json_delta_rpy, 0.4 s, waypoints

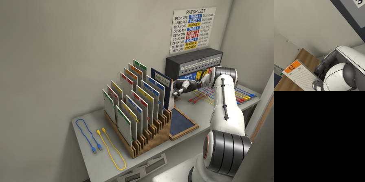R 598 -223 131, -34 92 -17, 94 32 -13, 3, tips 22 53 177, 34 77 179, 9 77 178, -14 57 94, -30 55 84. Base. Camera -100 373 705, 76 -37 -53, -44 -90 -1

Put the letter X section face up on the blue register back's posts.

{"arm": {"position": {"x": -6.7, "y": -6.7, "z": 7.7}, "rotation": {"roll": -2.1, "pitch": 5.9, "yaw": -1.5}, "grip": 0.00, "thumb": {"thumb_x": 3.1, "thumb_y": 28.7, "thumb_z": -11.2}, "index": {"index_x": -3.3, "index_y": -14.3, "index_z": -6.1}, "middle": {"middle_x": -1.2, "middle_y": -12.3, "middle_z": -7.5}, "ring": {"ring_x": 0.0, "ring_y": 0.0, "ring_z": -6.8}, "little": {"little_x": 1.3, "little_y": 1.6, "little_z": -6.1}}, "base": {"forward": 0.1, "left": 0.0, "turn_left": 0.0}}
